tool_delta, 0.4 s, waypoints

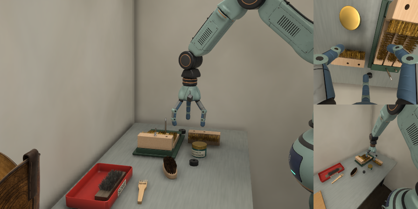R 136 414 1419, 0 100 0, -83 0 56, 112, tips 0 -64 147, 55 32 147, -55 32 147. Base. Camera 529, 0 24 97, 100 -1 0

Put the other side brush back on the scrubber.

R438473515500500591501t500500500i500500500m500500500 B500500500
